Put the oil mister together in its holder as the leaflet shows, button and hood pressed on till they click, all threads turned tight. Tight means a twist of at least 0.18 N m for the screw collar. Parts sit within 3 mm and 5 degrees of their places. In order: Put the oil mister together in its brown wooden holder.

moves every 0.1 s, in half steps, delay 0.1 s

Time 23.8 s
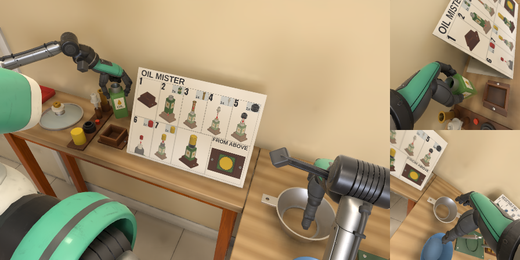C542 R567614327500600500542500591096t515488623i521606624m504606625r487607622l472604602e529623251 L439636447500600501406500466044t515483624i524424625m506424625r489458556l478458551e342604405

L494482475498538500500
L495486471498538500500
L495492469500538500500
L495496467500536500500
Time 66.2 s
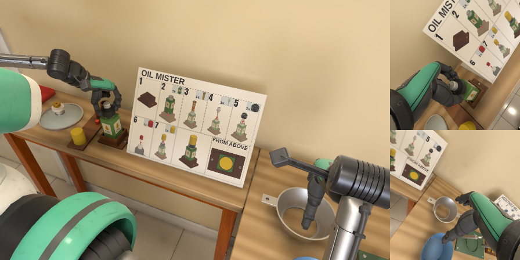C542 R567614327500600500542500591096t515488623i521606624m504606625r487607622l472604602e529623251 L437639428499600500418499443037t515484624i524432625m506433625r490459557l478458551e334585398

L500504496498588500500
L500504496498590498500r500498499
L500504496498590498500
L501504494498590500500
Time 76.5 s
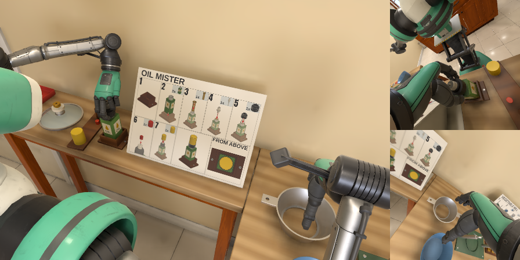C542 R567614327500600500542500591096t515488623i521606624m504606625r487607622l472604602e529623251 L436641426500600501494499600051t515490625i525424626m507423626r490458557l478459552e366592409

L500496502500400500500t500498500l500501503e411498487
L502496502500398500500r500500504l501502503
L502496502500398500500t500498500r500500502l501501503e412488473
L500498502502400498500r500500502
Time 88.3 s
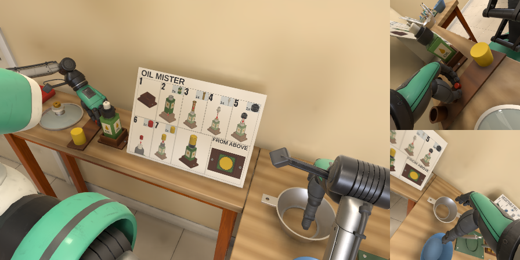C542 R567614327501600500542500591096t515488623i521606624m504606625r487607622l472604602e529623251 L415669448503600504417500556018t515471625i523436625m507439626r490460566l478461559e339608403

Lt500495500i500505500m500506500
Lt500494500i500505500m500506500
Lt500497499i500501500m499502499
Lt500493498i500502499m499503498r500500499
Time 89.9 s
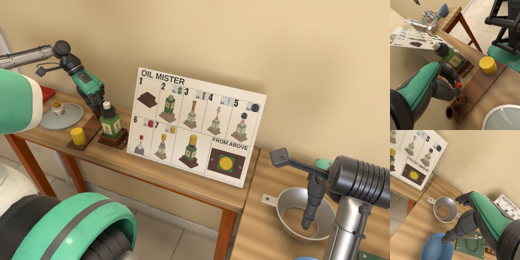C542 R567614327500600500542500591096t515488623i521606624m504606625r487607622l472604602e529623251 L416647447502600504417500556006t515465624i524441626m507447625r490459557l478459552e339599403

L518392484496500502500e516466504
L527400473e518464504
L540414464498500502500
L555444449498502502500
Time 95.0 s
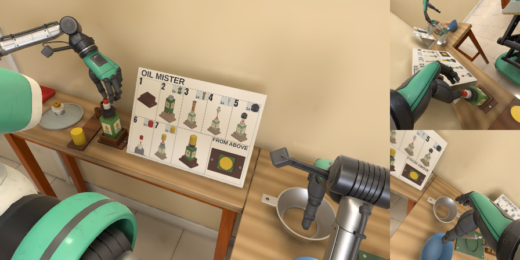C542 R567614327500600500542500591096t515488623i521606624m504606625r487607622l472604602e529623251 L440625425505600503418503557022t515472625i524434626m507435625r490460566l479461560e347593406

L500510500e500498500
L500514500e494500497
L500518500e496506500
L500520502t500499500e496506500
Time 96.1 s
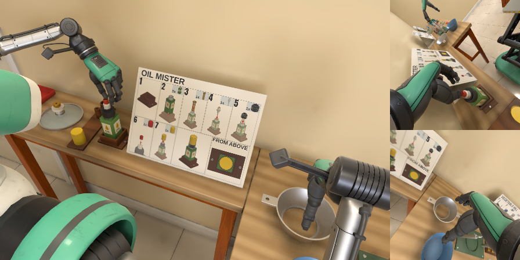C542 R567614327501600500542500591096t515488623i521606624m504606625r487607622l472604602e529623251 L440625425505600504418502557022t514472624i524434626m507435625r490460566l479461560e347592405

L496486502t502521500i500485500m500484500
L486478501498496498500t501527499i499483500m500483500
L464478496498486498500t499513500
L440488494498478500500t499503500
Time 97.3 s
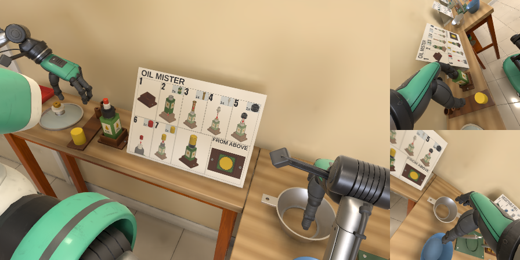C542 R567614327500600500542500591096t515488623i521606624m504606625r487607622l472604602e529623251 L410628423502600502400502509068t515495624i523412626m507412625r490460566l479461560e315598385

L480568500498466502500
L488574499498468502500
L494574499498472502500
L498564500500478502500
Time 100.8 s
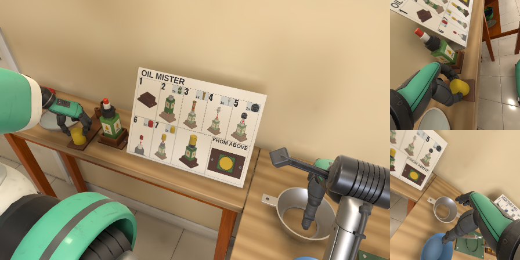C542 R567614327500600500542500591096t515488623i521606624m504606625r487607622l472604602e529623251 L406662423500600500403500476034t515480624i524431626m506431625r490460561l479460555e310604379

Lr500499497l500500498
Ll500500498
L500496500r500499497l500499498
L500484500
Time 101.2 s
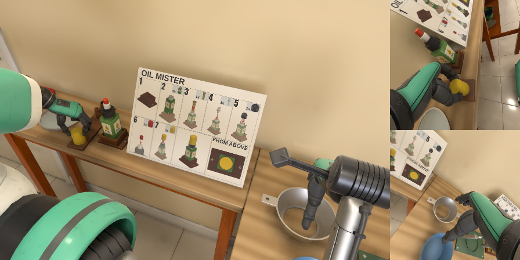C542 R567614327500600500542500591096t515488623i521606624m504606625r487607622l472604602e529623251 L406661423500600500403500476034t515480624i523431626m506431625r490459558l479460553e310604379

L500466500
L502444500r500499499l500499499
L504426500
L504412500
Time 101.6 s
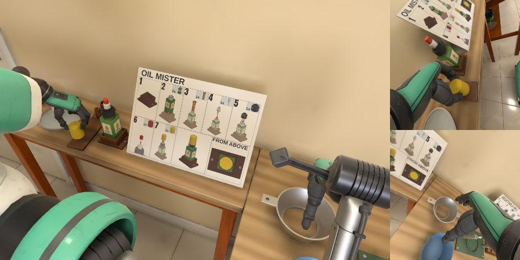C542 R567614327501600500542500591096t515488623i521606624m504606625r487607622l472604602e529623251 L406650423500600500403500476034t515480624i523431626m506431625r490458557l478459551e310603379

L506402501t502473493i499514496r500499499
L512400501
Re500502500 L516400504t503470491i498515495m500514495e520472524
L524402504t503472492i498514496m500513495
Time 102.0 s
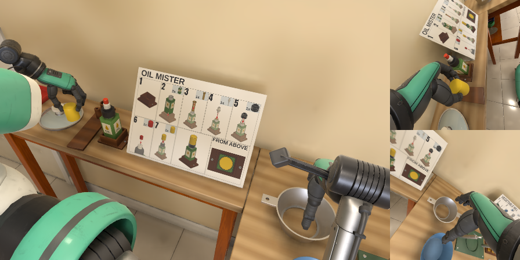C542 R567614327501600500542500591096t515488623i521606624m504606625r487607622l472604602e529623251 L409629423500600500403500476034t514480624i524432625m506431625r490457556l478458551e313599382

L534406505t503475494i498512497m500512496
L552422507
L569440509
L579470510
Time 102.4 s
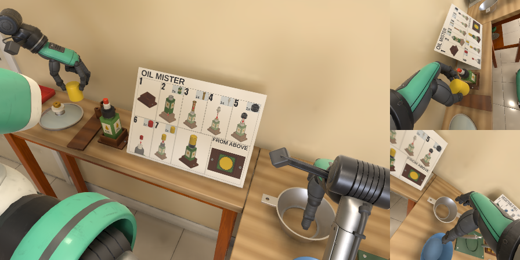C542 R567614327501600500542500591096t515488623i521606624m504606625r487607622l472604602e529623251 L419612425499600500403499476034t514480624i524431625m506430625r490457556l478458551e323591392

L579496512e559472538
L567512511t504472492i498514496m500513495e549480529
L551518509t505468490i497516495m500515494e534490519
L532522505t505465489i497518495m500516494
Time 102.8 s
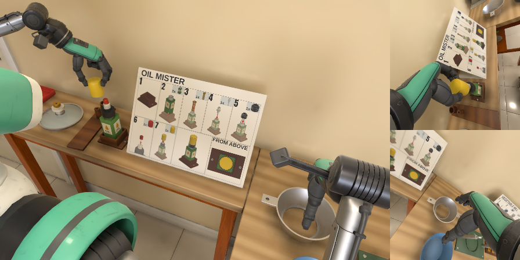C542 R567614327501600500542500591096t515488623i521606624m504606625r487607622l472604602e529623251 L434613427499600499403499476034t515480624i524431625m506431625r490457556l478458551e334587398

L514522501t504469490i497516495m499515494
L504514500t503472492i498514496m499513495
L500504500t503475493i498513496m500512496
hold
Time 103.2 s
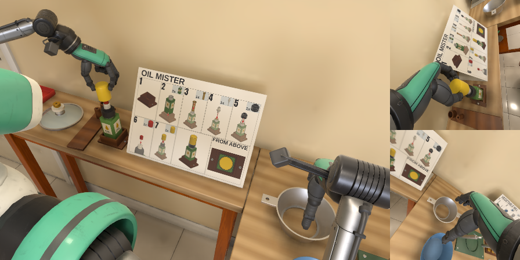C542 R567614327501600500542500591096t515488623i521606624m504606625r487607622l472604602e529623251 L436616427500600500403499476034t515480624i524431626m506431625r490457556l478458551e335587399

hold
hold
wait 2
L500504500502500500500
L500508500504502500500
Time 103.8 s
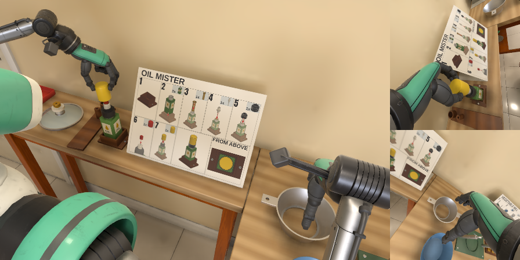C542 R567614327501600500542500591096t515488623i521606624m504606625r487607622l472604602e529623251 L436616427500600500403500476034t515480624i524431625m507431625r490457556l478458551e335587399

L500516500
L500520500
L500524500
L500524500
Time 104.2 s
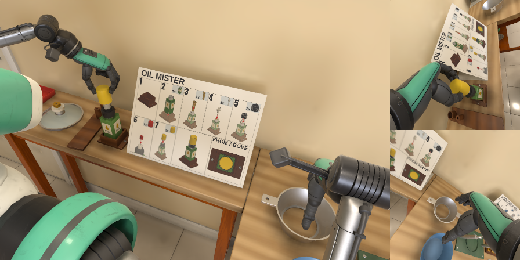C542 R567614327500600500542500591096t515488623i521606624m504606625r487607622l472604602e529623251 L436620427499600502403500477034t515480624i524431625m507431625r490457556l478458551e334589399

L500524500
L500524500
L500522500
L498518500
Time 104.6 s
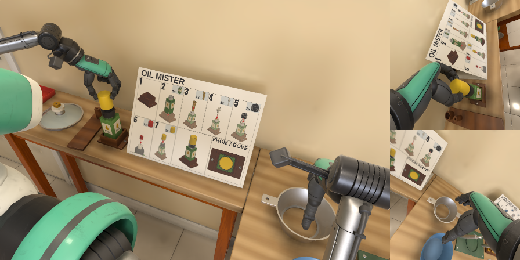C542 R567614327500600500542500591096t515488623i521606624m504606625r487607622l472604602e529623251 L436626427499600501403500477034t515480624i524431625m507431625r490457556l478458551e334591399

L498514500
L500512500
L500510500
L500512500t502471492i498514496m499513495
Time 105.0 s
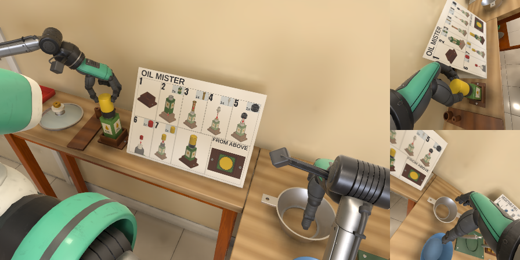C542 R567613327501600500542500591096t515488623i521606624m504606625r487607622l472604602e529623251 L436628427500600502403500477034t515481624i524431625m507431625r490457556l478458551e333592399

L500516500t502468491i498515496m499514495
L500518500t503465489i498517495m499516494
hold
hold
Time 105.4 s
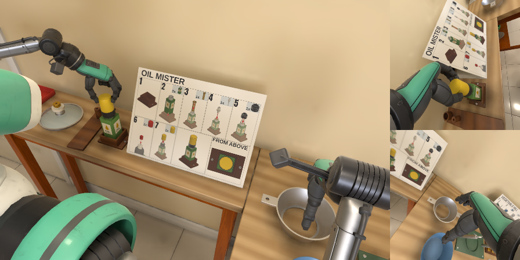C542 R567614327501600500542500591096t515488623i521606624m504606625r487607622l472604602e529623251 L436628427500600502403501476034t515480624i524432625m506431625r490457556l478458551e333592399

L500508500t502482496i499508498m500508498
L500500500t500501500i499500500m500501500
L500500500i500499500m500499500
Lt500501500i500498500m500498500
Lt500501500i500498500m500498500
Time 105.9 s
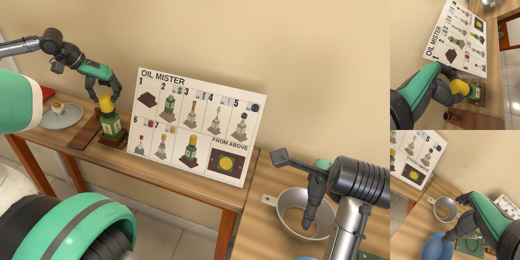C542 R567614327500600500542500591096t515488623i521606624m504606625r487607622l472604602e529623251 L436628427499600502403500477038t515483624i524430625m506430625r490457556l478458551e333592399

Lt500502500i500497500m500497500
L500498500t500507500i500491500m500491500r500500503l501502502
L500494500t500511500i500486500m500486500r500501504l501503503
L500482500i500486500m500487500r500502507l500502505
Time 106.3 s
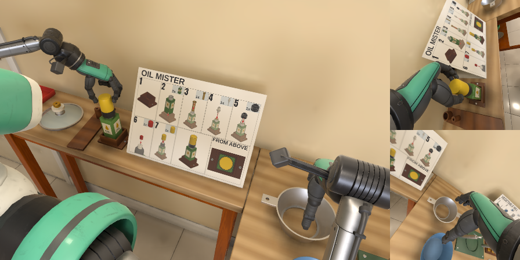C542 R567614327501600500542500591096t515488623i521606624m504606625r487607622l472604602e529623251 L436628427499600501403500477049t514487624i524423625m506423625r490458558l479460552e333592399

L500466498
L495444493r499500503l501501503e504476496
L487432485r500500502l501500502
L471444465m500499500r500500502
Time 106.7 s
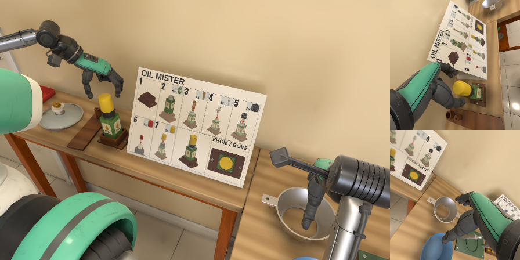C542 R567613327500600500542500591096t515488623i521606624m504606625r487607622l472604602e529623251 L435619427500600502403500477067t514495624i524412625m506412625r490459563l479462557e333588398

L455468447l500500501
L453482447r500500501l500500501
L460490454r500501501l500500501
L471496465
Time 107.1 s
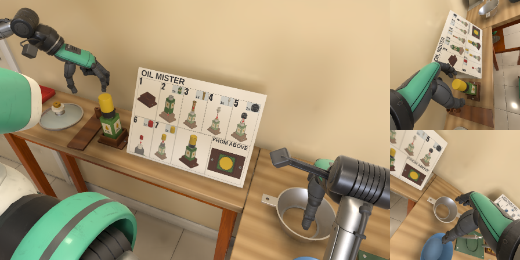C542 R567614327500600500542500591096t515488623i521606624m504606625r487607622l472604602e529623251 L427612416500600502403500477068t514495624i524412625m506412625r490459565l479462558e325589393

L482496476l500499501
L491498489
hold
hold
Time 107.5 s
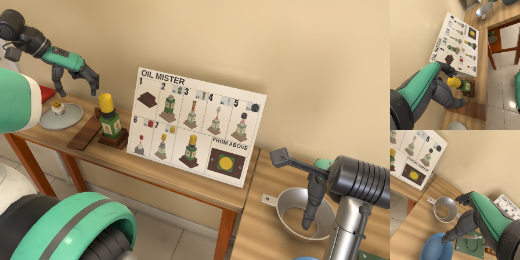C542 R567614327500600500542500591096t515488623i521606624m504606625r487607622l472604602e529623251 L423611412500600502403500477068t514495624i524412625m506412625r490460566l479461559e322590391

hold
hold
L500500498
hold
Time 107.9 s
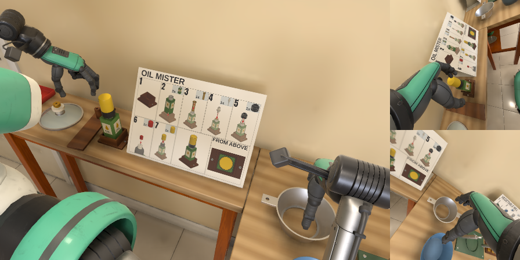C542 R567614327501600500542500591096t515488623i521606624m504606625r487607622l472604602e529623251 L423612412500600501403500477068t514495624i524412625m506412625r490460566l479461560e322590391

hold
hold
hold
hold
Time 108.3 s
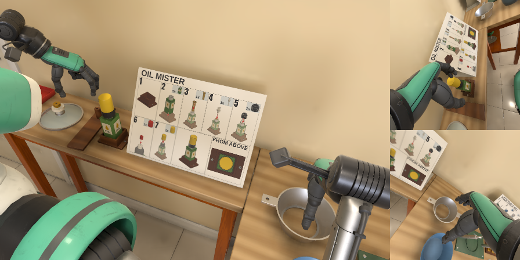C542 R567614327501600500542500591096t515488623i521606624m504606625r487607622l472604602e529623251 L423612412500600501403500477068t514495624i524412625m506412625r490460566l479461560e322590391

done
